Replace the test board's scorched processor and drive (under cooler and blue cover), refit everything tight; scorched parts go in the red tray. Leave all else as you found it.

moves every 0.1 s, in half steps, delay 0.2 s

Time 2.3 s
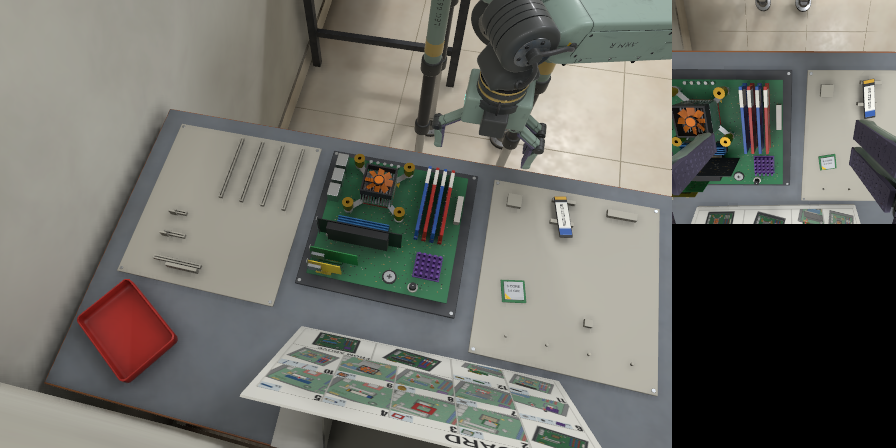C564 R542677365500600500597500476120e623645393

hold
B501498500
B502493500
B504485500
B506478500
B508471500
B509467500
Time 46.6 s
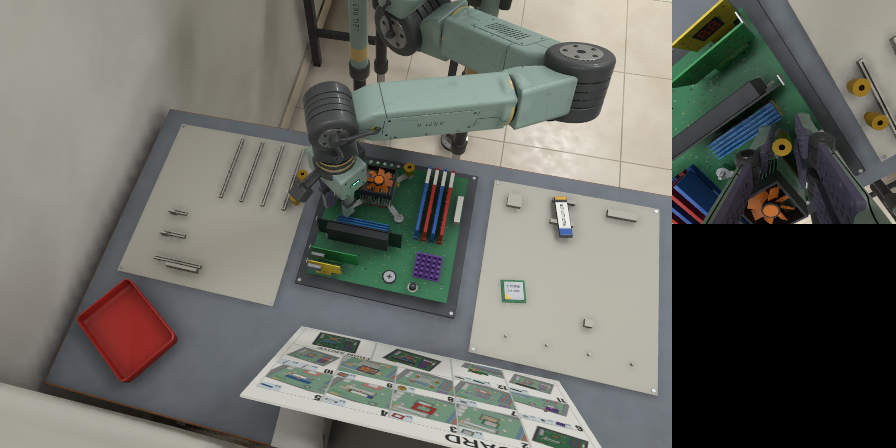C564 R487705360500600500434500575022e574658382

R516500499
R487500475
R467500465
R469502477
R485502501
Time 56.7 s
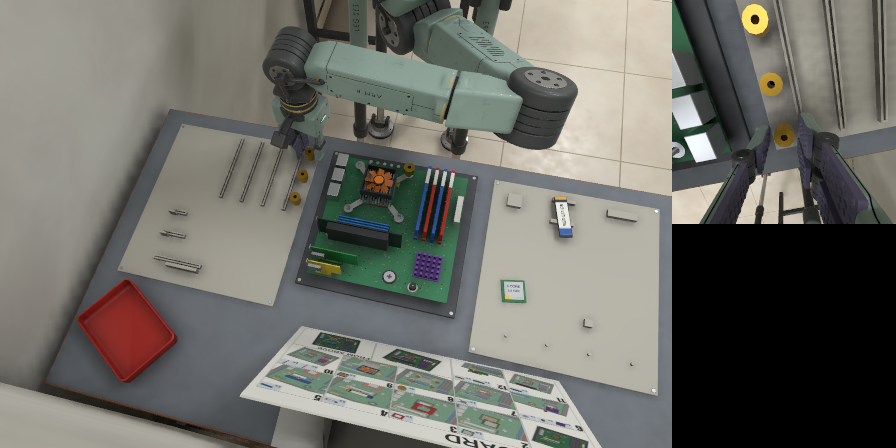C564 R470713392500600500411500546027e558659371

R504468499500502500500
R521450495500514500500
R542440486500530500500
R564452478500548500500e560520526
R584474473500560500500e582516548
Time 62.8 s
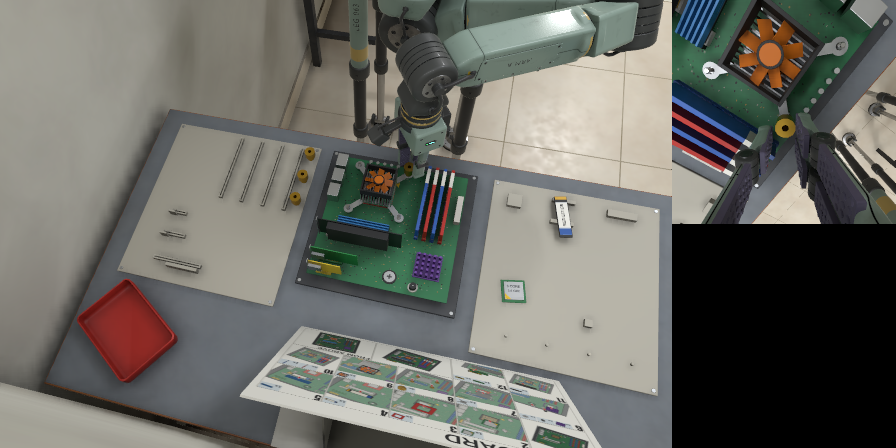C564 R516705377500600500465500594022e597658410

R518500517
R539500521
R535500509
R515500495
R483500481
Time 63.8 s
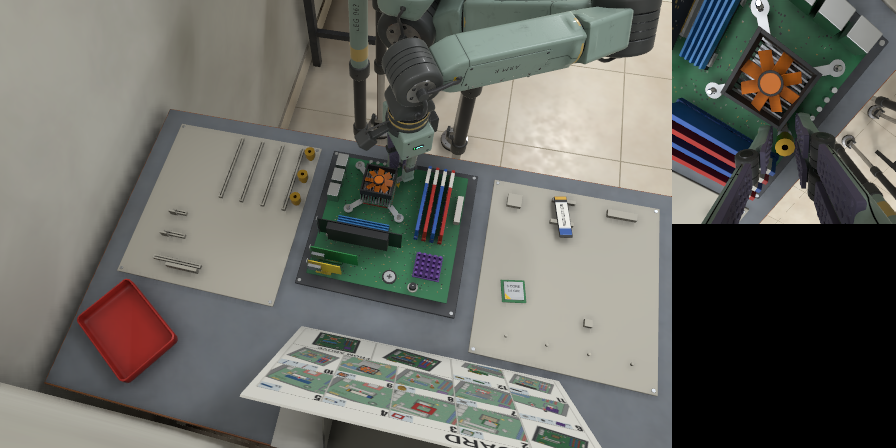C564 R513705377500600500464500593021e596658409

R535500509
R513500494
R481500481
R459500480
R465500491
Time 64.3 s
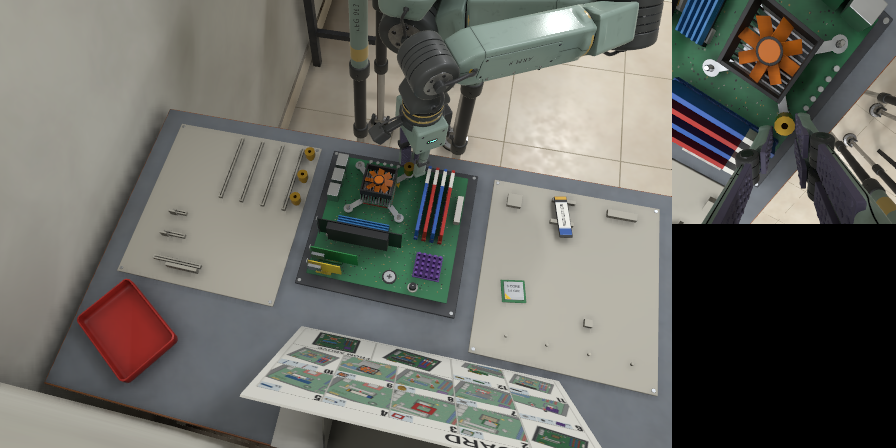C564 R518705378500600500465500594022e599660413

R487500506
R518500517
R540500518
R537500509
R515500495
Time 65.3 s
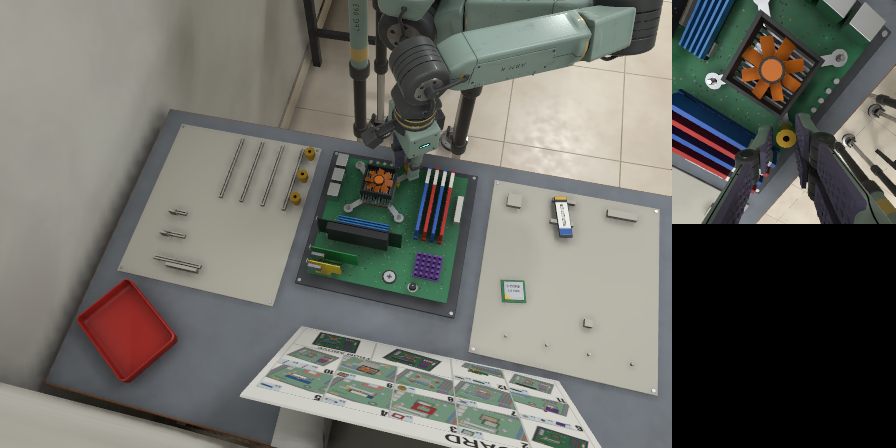C564 R513705376500600500464500593021e596658409

R541500520
R535500509
R515500495
R494500489
R482500496
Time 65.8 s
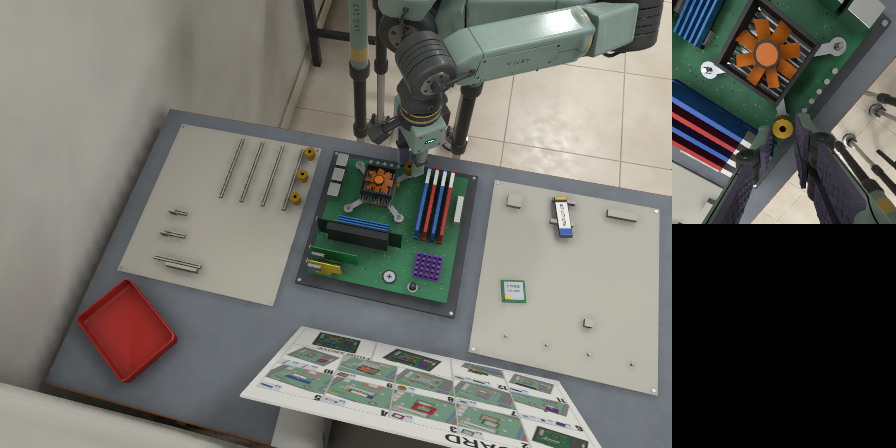C564 R519705378500600500464500593022e600661415

R484500497
hold
hold
hold
R488500489
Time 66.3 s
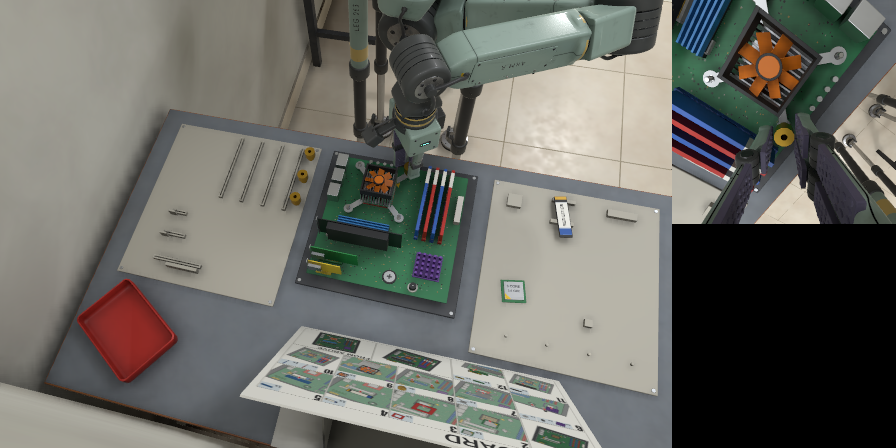C564 R517705378500600500464500593021e599660412

R475500483
R478500493
R492500507
R519500519
R541500520
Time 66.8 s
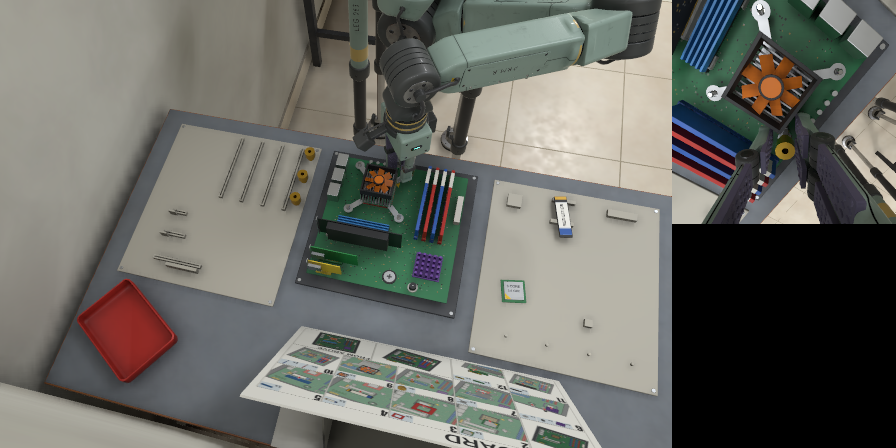C564 R513705377500600500464500593022e596658409

R537500509
R515500495
R481500481
R459500478
R465500491
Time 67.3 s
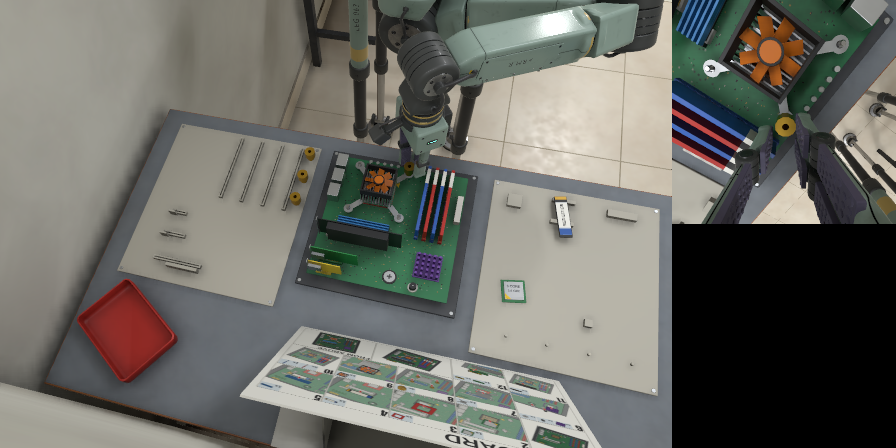C564 R517705377500600500465500594022e599660412

R487500506
R518500517
R540500518
R533500510
R514500497
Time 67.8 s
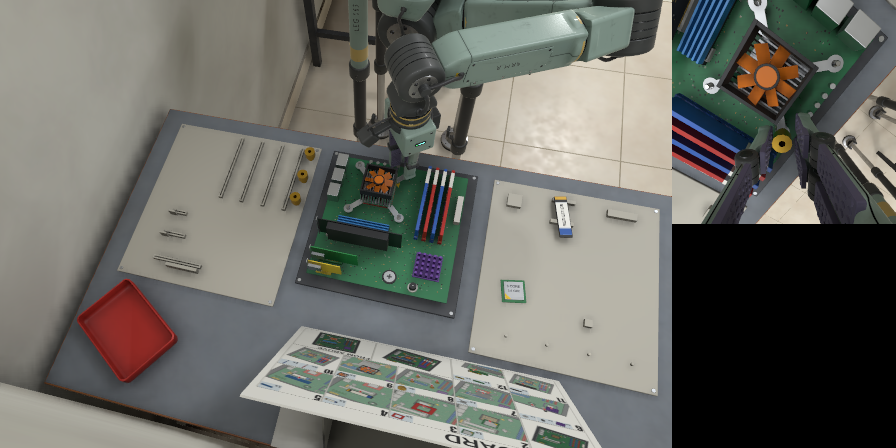C564 R518705379500600499464501593021e599660413

R487502486
R470502485
R474500492
R491500503
R515500514
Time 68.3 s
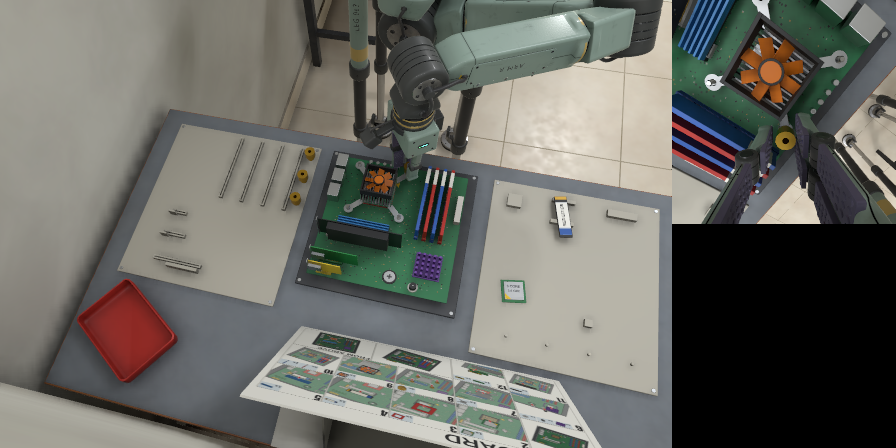C564 R515705377500600500464500593021e597659410

R530500515
R525500506
R509500497
R485500486
R468500486
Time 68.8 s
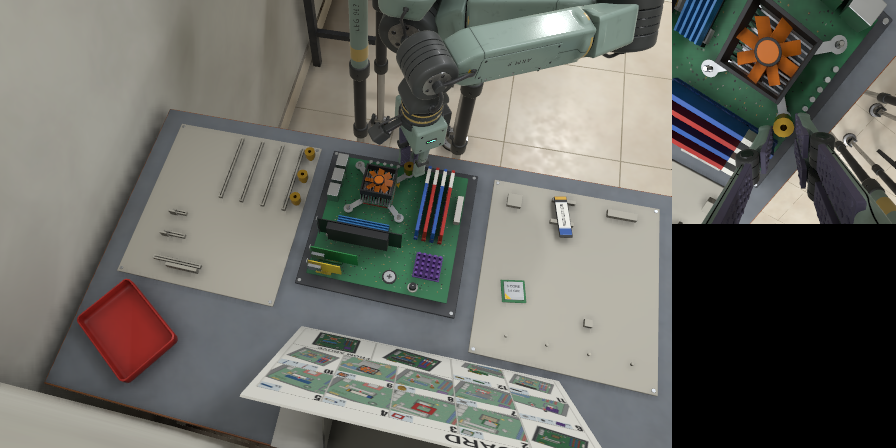C564 R519705378500600500464500593022e600661414

R474500492
R491500503
R515500514
R530500515
R526500508
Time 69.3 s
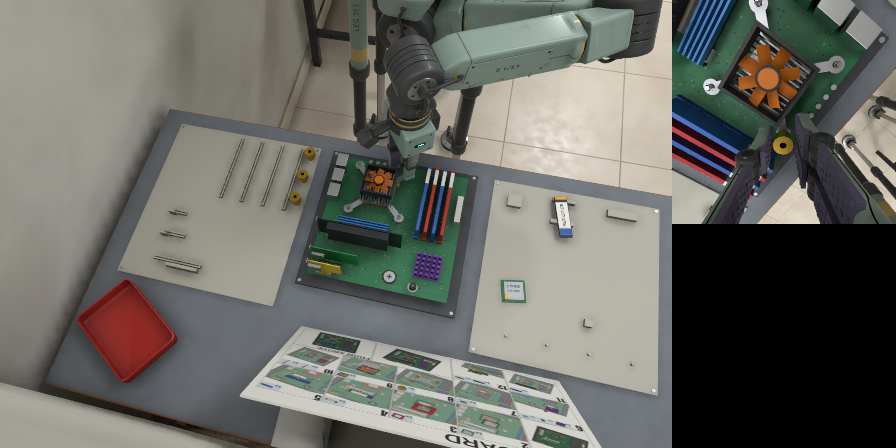C564 R517705378500600499464501593022e598660411

R511500496
R485500486
R468500486
R473500495
R491500505
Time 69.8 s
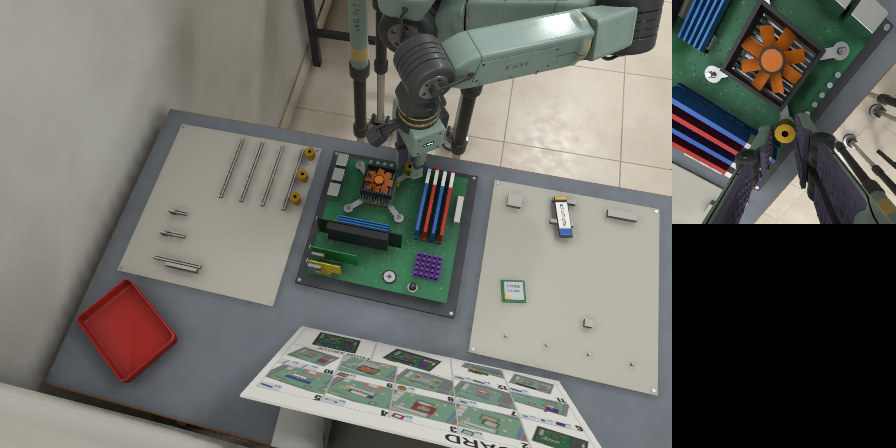C564 R516705377500600500464500593022e598660410

R515500514
R532500514
R527500505
R511500494
R493500492
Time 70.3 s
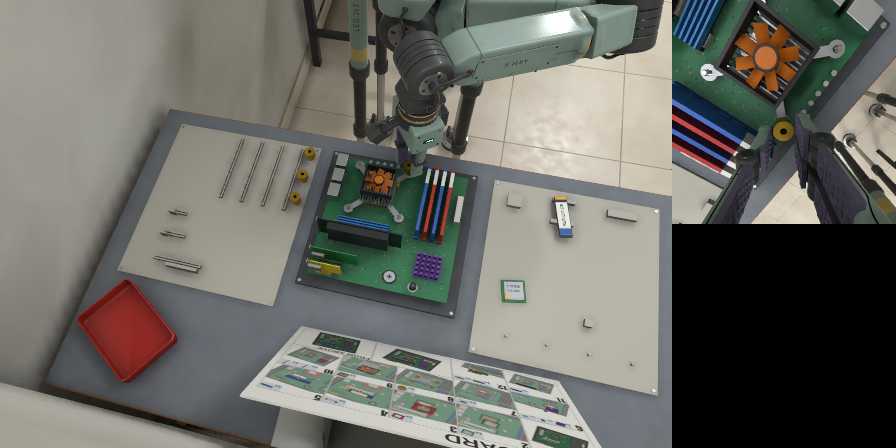C564 R519705379500600499464500593021e600662414

R482500496500504500500
R484500497500522500500
R493500498500540500488
R500500500500530500500
R500500500500502500500
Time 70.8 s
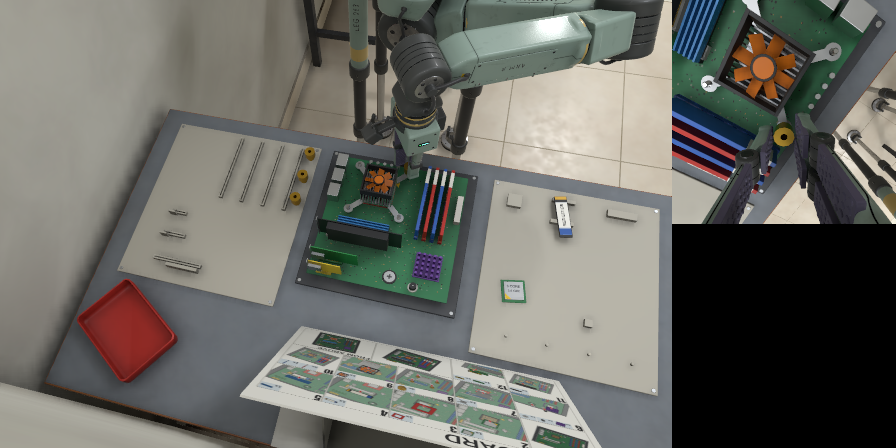C564 R516705377500600500480500598020e599663410

R500500500500468500500
R500498500500440500500
R500496500500426500500
R500496500500426500500
R500498500500456500500
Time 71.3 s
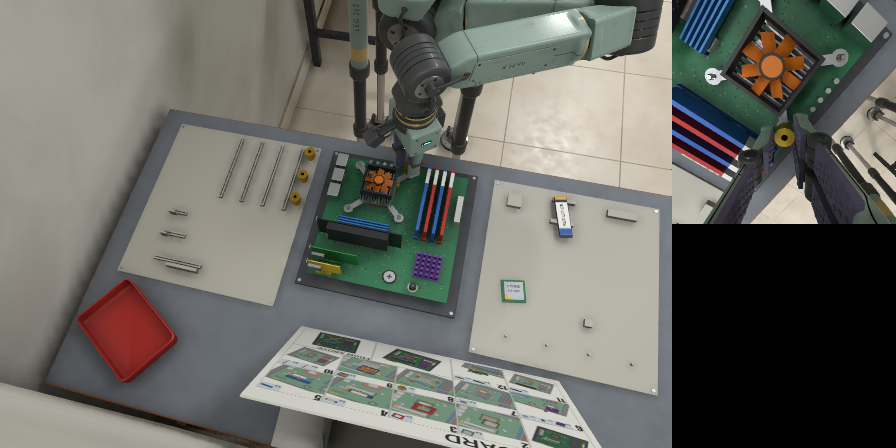C564 R516704377500600500442500582017e598657414

R500498500500484500500
hold
R502500499
hold
hold
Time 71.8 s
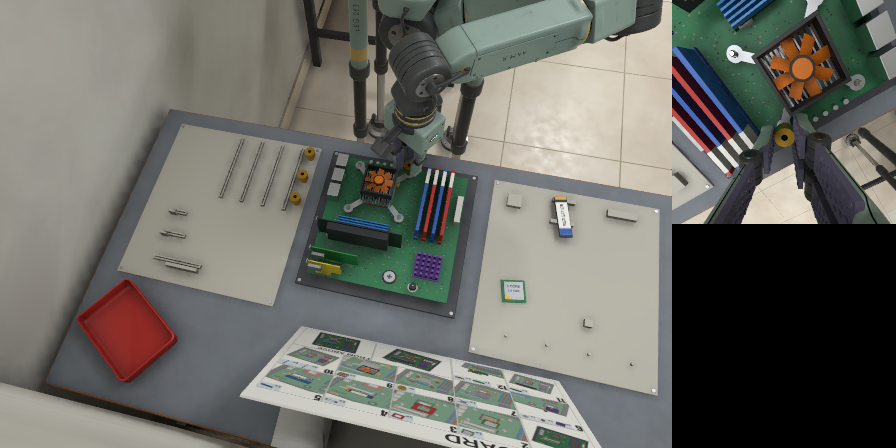C564 R517704377500600500432500573017e598653416

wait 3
R503484501
R508466497
R533460485
R561468469
R581488460
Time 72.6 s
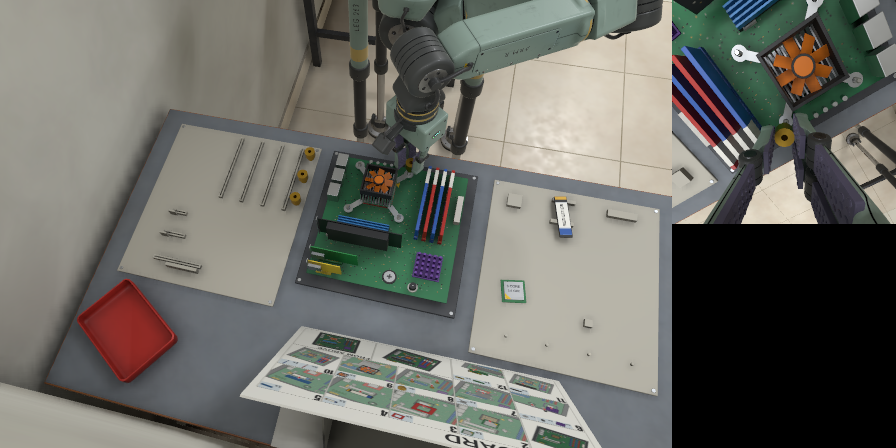C564 R518699377500600500432500573017e598653418

R591508456
R594516453e521526537
R594518453e511498545
R593520456e509500539
R587526458e512518523
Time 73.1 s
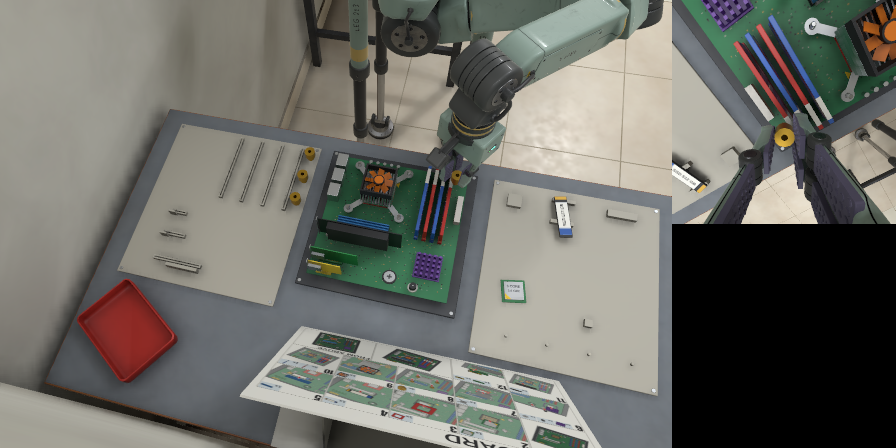C564 R541699365499600500432499573017e604659428

R560546471
R525560487
R505552496
R501534497
R500516500
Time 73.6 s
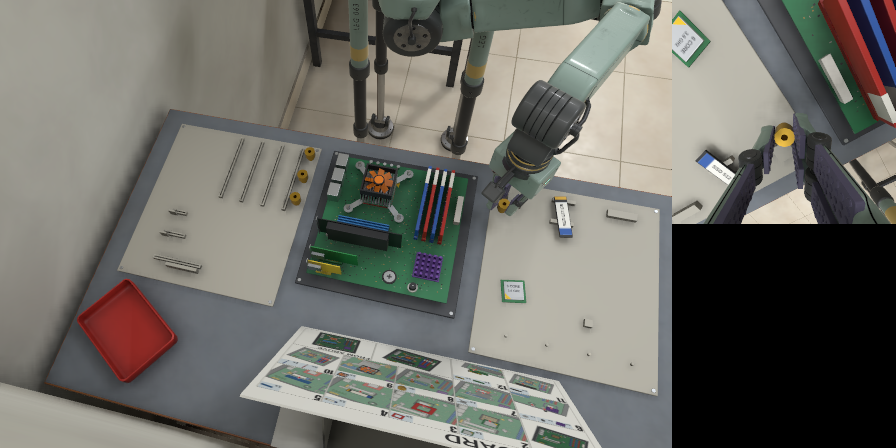C564 R556710358500600500432500573017e607666431

R500508500500500500510
R500502500500500500509
hold
R498500501
hold
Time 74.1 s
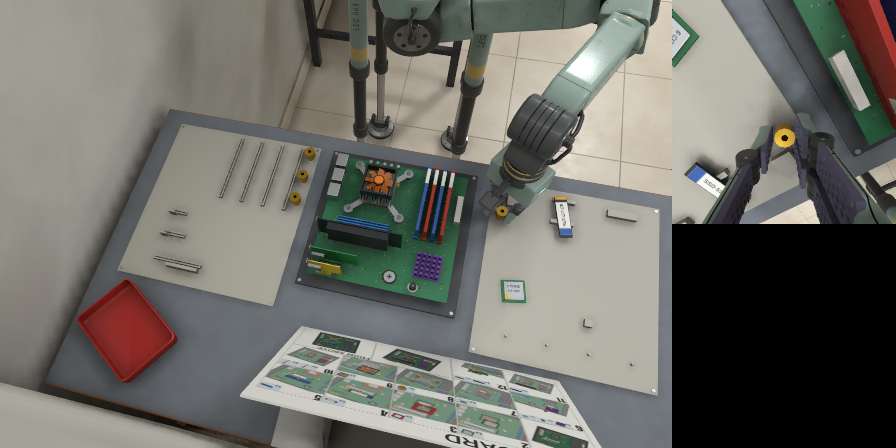C564 R557713358500600500432500573026e607667431

hold
hold
R500482500
R496464501500498500540
R474448505500492500540
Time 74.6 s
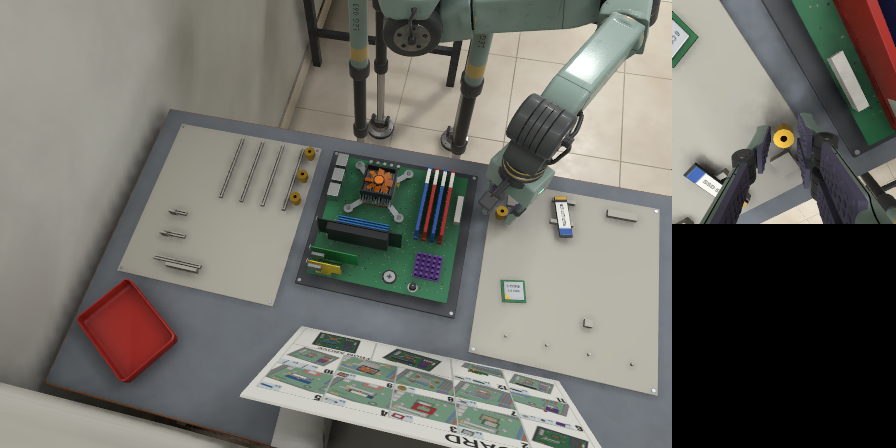C564 R556710358500600500432500573026e607666431

R447442512500484500540
R421456516500476500540
R405478520501470502500
R395488521501468502500e471466453
R397490520500468500500e472480442
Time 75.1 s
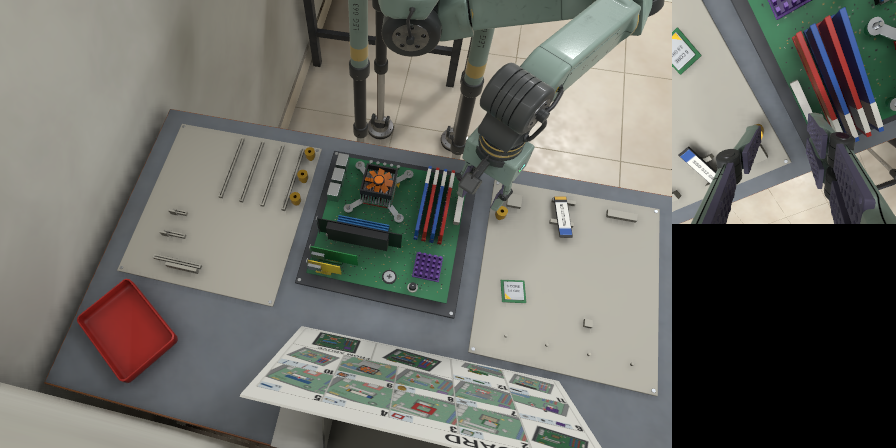C564 R540700361500600500420500560055e602655426

R400488522501470502500e468490433
R396488523501468502500e464492426
R395488521501468502500e455494418
R403494520501470502500e454500421
R437518513501480502500e468520437
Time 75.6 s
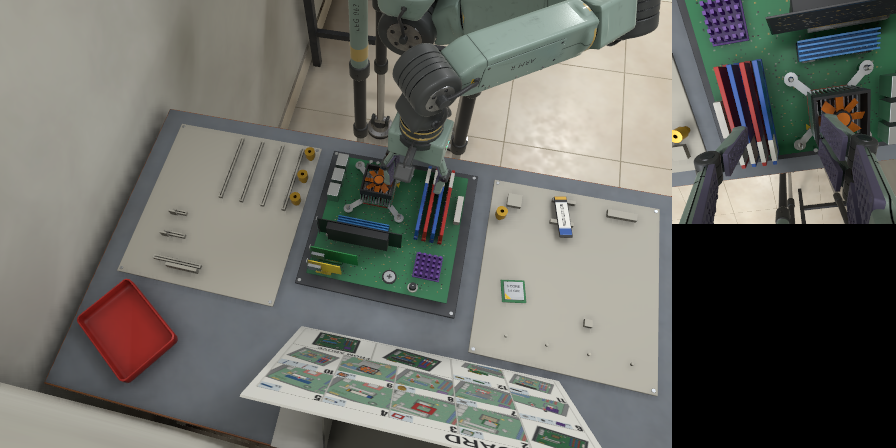C564 R509697368500600500405500531070e592650407

R467542507501490502500e489530462
R490542501
R498530501
R500516500
hold
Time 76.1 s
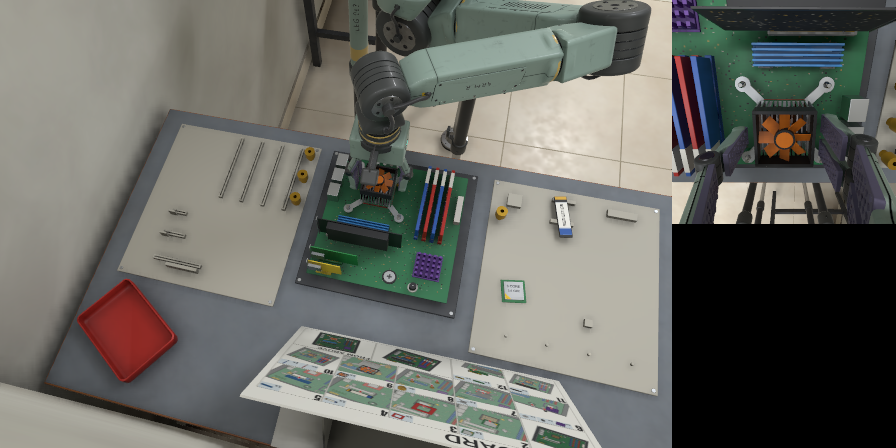C564 R503704369500600500403500524070e588655398

hold
R500500500500500500460
R500502500500500500460
R500502500500500500460
R500500500500500500460
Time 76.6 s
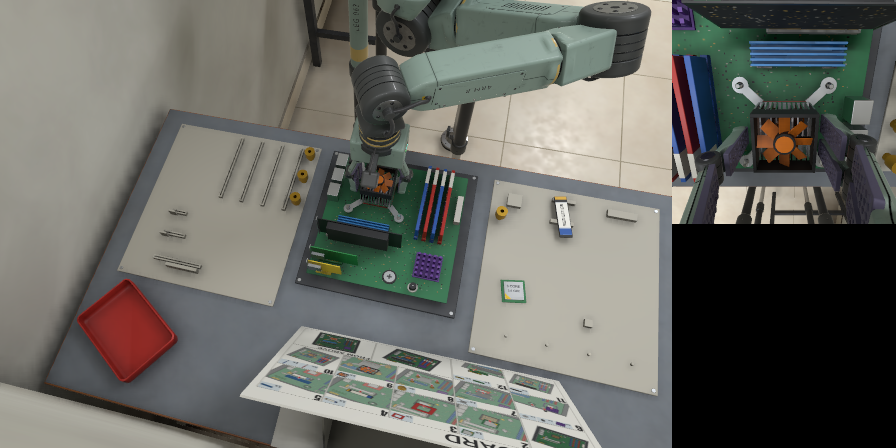C564 R503705369500600500403500524064e588655398

R500500500500500500460
R500500500500500500490
R500500500500500500490
R500500500500500500490
hold
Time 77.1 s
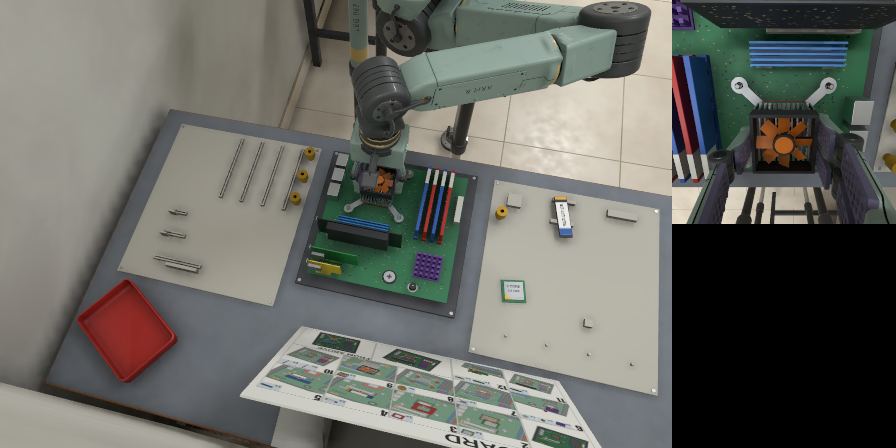C564 R503705369500600500403500524055e588655398

hold
hold
hold
R500482500
R497464499
R488442496
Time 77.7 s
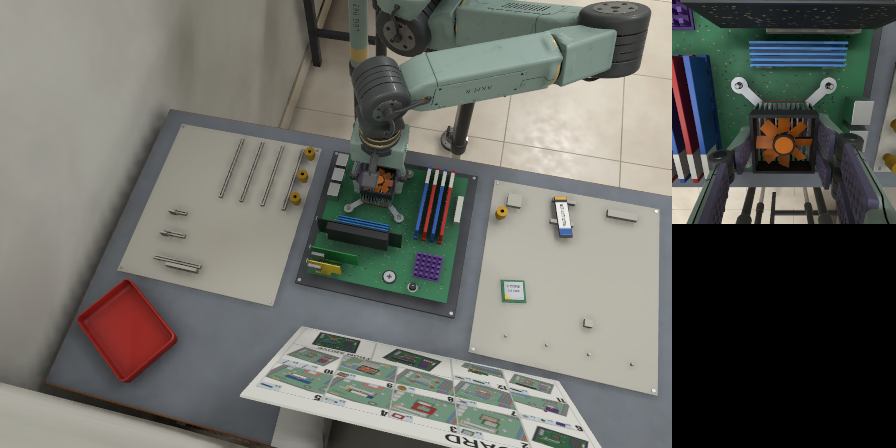C564 R503704369500600500403500524055e588655398

R473430490
R442442480e442462461
R412464471e419488424
R397480465e406494418
R397486463e405490433
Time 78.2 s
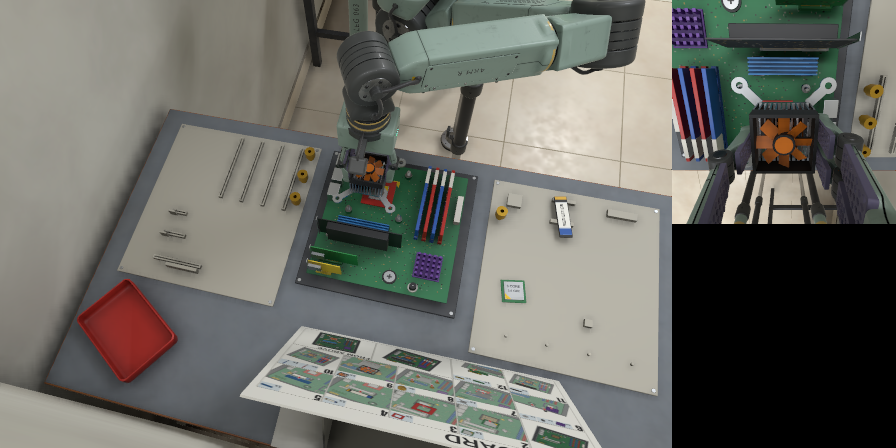C564 R491690365500600500403500524055e576648389

R397492465e403508434
R397502465e403516438
R397512463e403510451
R402522466
R414544470
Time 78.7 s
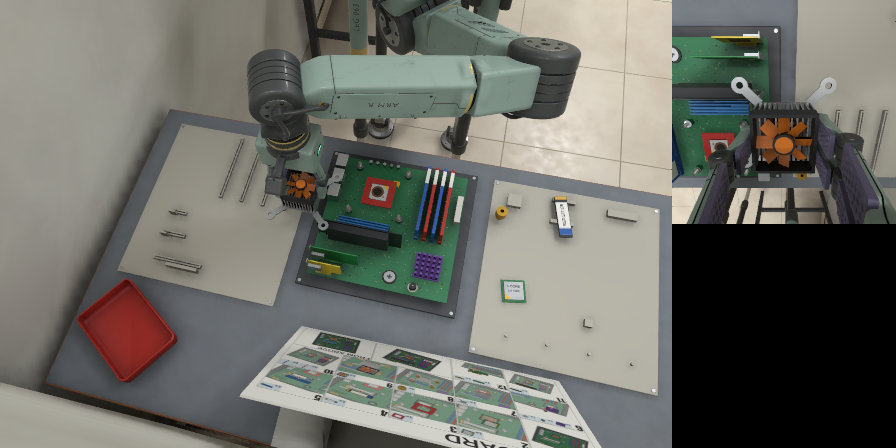C564 R462689356500600501403500524055e549649372

R435566476
R466576486
R490574495
R502556499
R503536501
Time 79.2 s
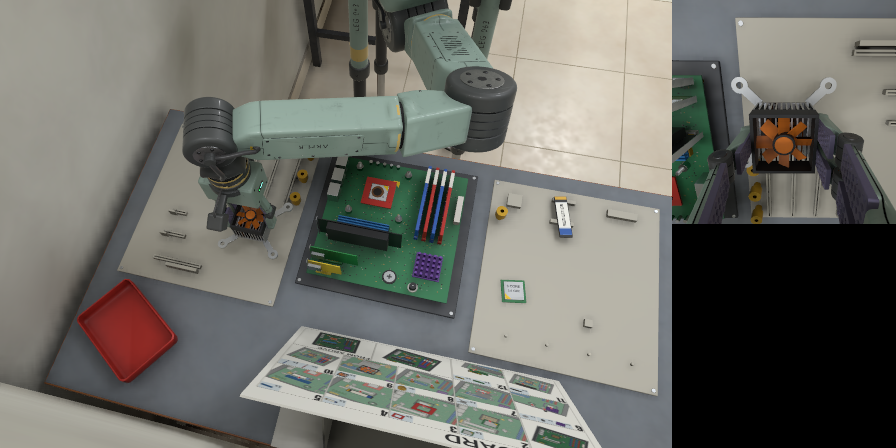C564 R448704351500600500403500524055e536655366

R502518499
R500508500500500500511
hold
hold
hold
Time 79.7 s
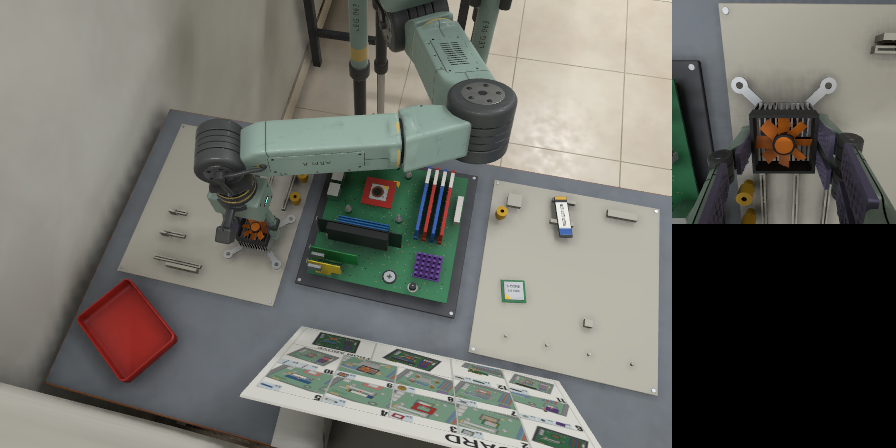C564 R448711351500600500403500524059e537657365

hold
hold
R500484500
R503466501
R510440503
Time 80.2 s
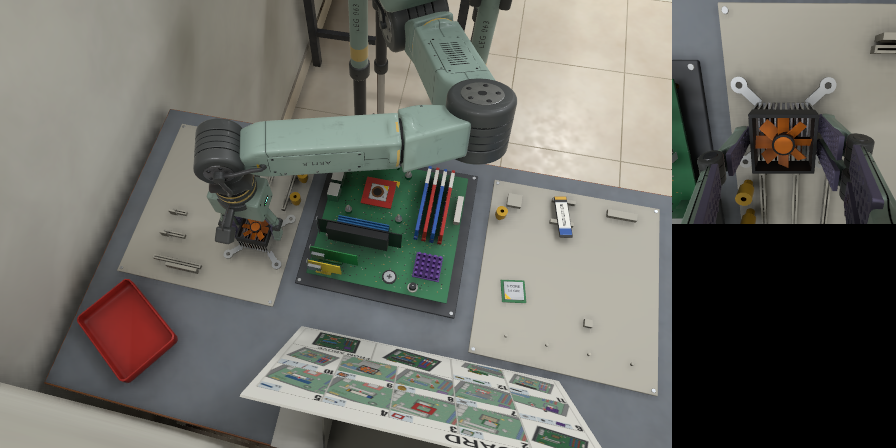C564 R448709351500600500403500524066e537657365

R521424506
R548438517
R577468527
R593494530
R595510531e591516530
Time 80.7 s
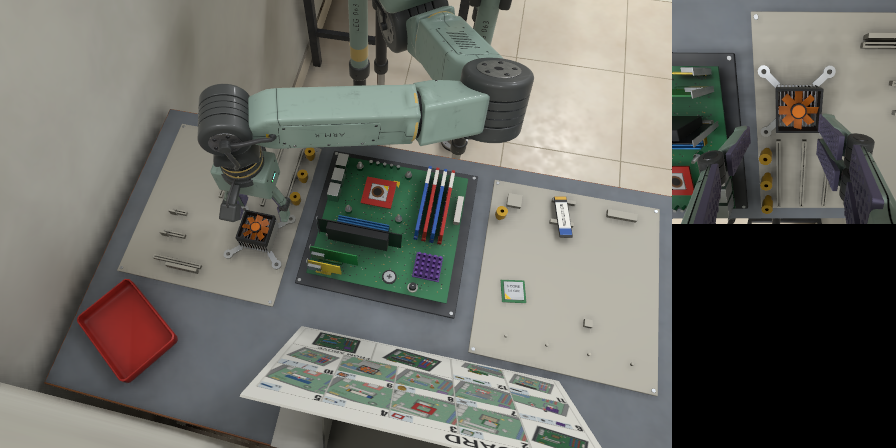C564 R458695354499600499403499524066e546650370

R596516533e592522534
R596516533e590522541
R596514533e588524546
R596516533
R596520533
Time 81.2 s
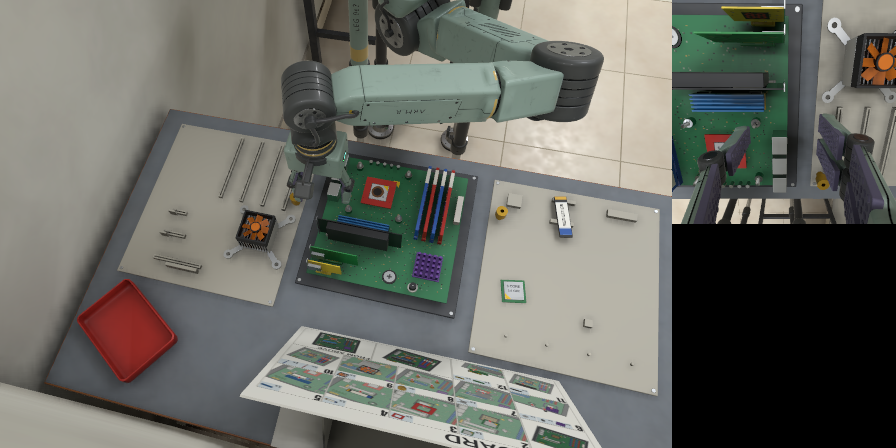C564 R487699364499600499403499524066e571655381

R589524531
R562540521
R527556510
R508552504
R503532501
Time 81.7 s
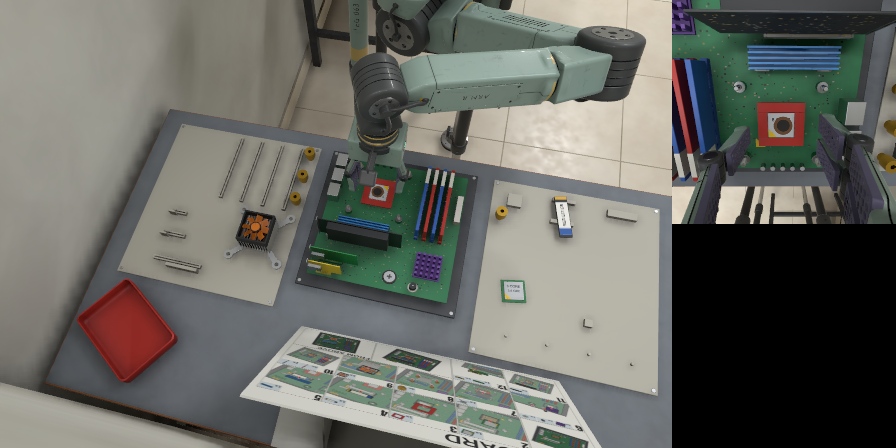C564 R502708369499600500403499524066e588664393

R500514500
R500506500
hold
R500500500500500500460
R500500500500500500460
R500500500500500500460
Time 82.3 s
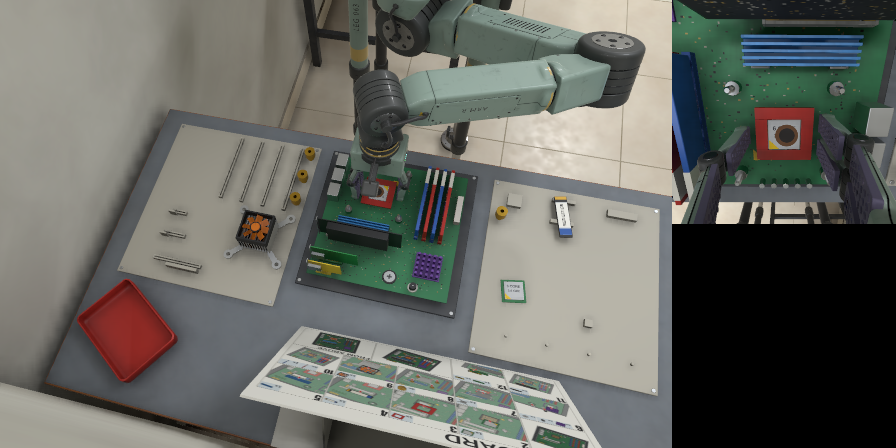C564 R503712369500600500403500524066e589666393

R500500500500500500460
R500500500500500500490
R500500500500500500490
R500500500500500500490
hold
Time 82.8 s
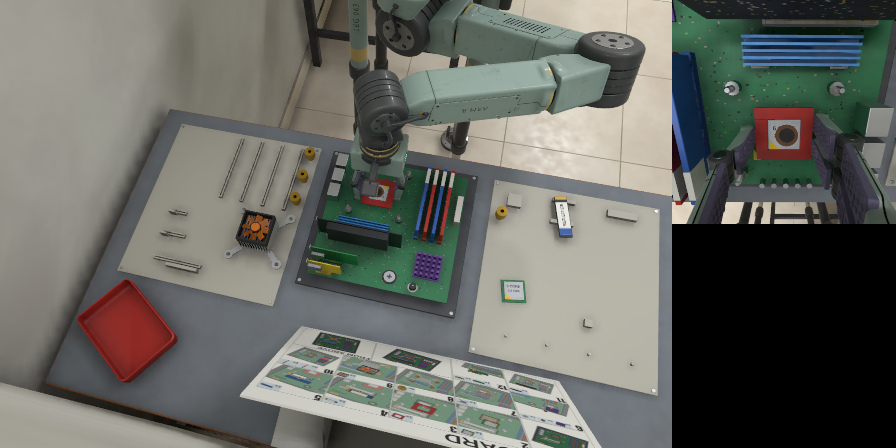C564 R503712369500600500403500524055e589666393

hold
hold
R500484500
R496468501
R471458508
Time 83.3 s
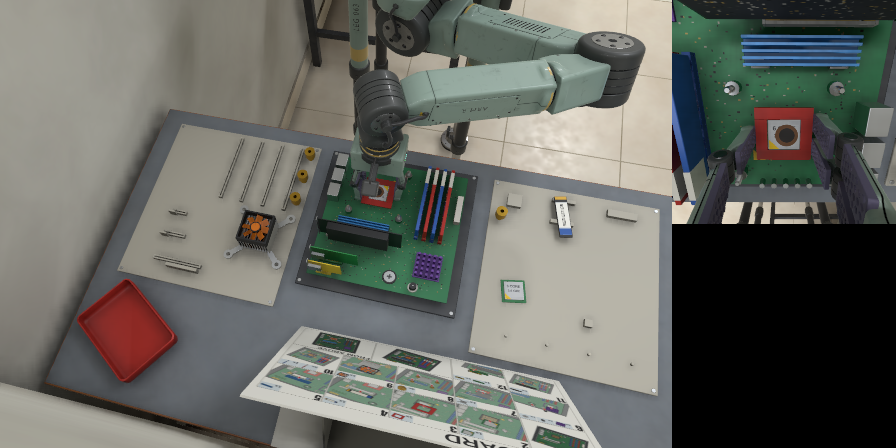C564 R503712369500600500403500524055e589665393

R443458513
R415474518
R398492524e417464442
R393502526e408468443
R393504526e405476446
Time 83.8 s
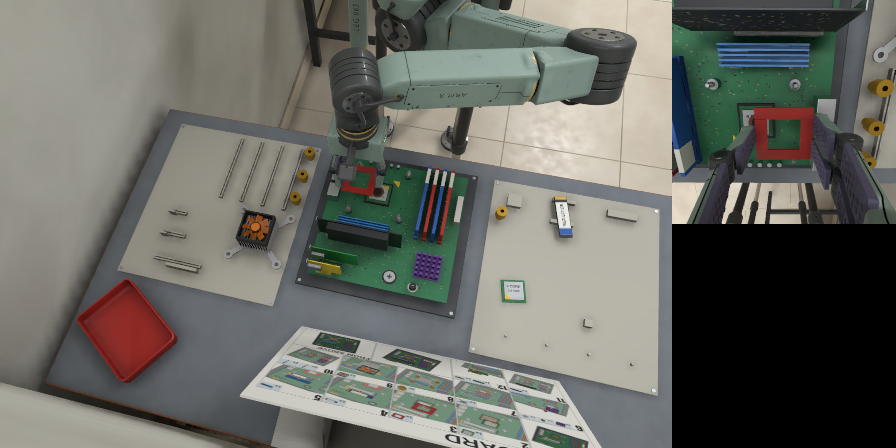C564 R486703373500600500403500524055e574655383

R395502525e399502439
R393504526e392508444
R393506526e390500457
R400510524e393518460
R431532515e428534468
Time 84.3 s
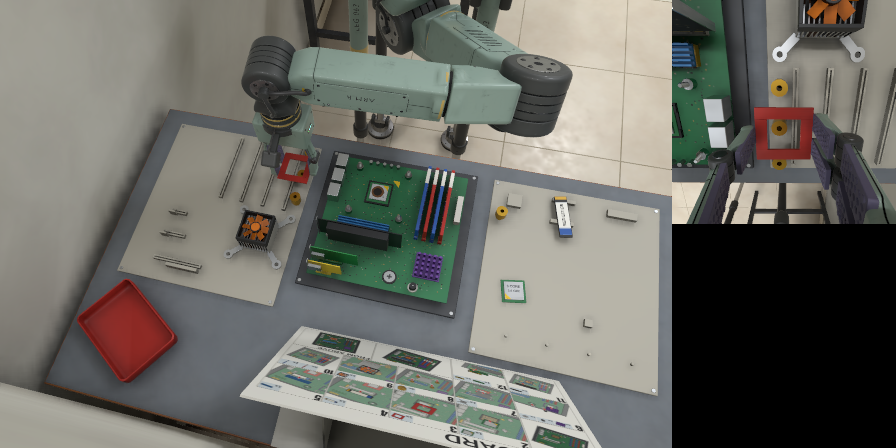C564 R459704380501600500403501524055e545652369

R465556508e463536479
R491552503
R498534501
R502518499
R502508499500500500510
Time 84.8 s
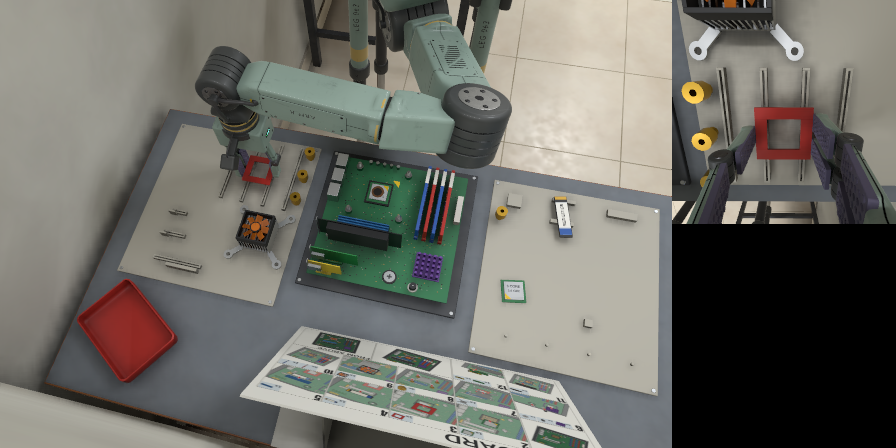C564 R447714383500600500403500524055e535659364

R500502500500500500509
hold
hold
hold
hold
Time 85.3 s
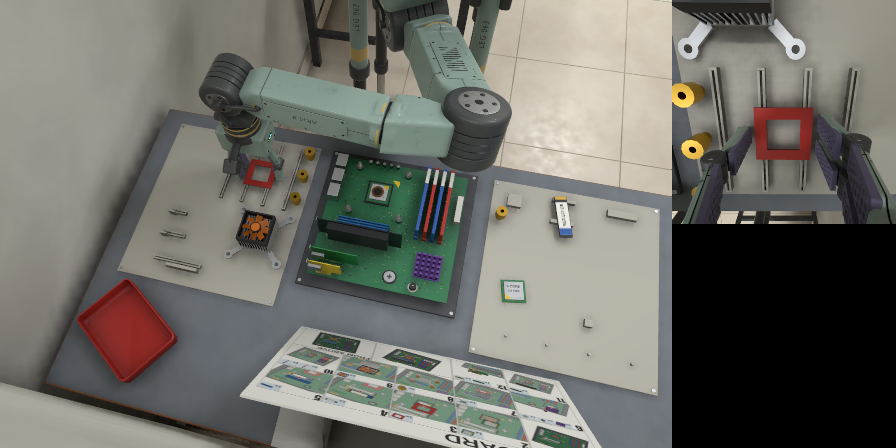C564 R447715383500600500403500524064e535660363

R502484499
R508466497500500500472
R533456491
R563456485
R586468479
R596484478
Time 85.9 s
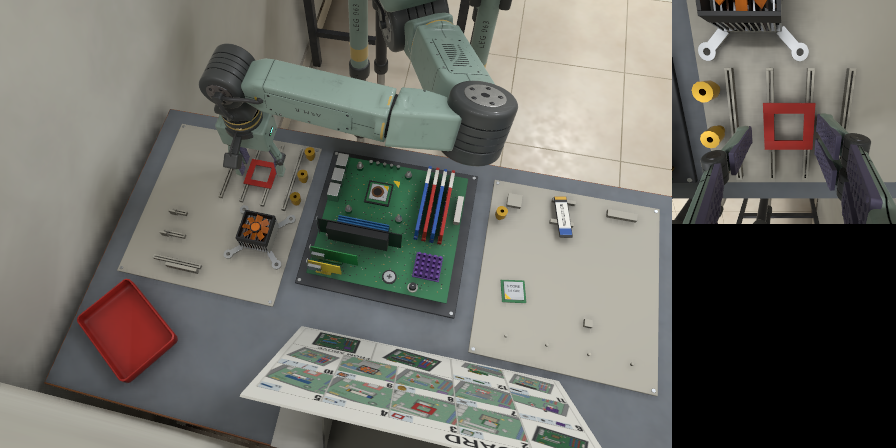C564 R454707381499600500403499524053e543657366

R600492476e595526531
R604494475e595532537
R604494475e595510554
R604494475e595494569
R601492474e587502570
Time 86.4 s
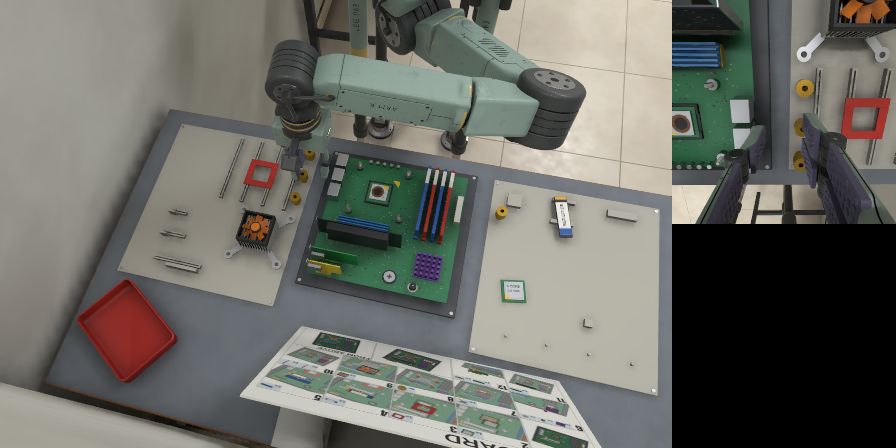C564 R478704375499600500403499524036e570662377

R595498476e576494575
R570524482e556500559
R541546490
R518546496
R506532500
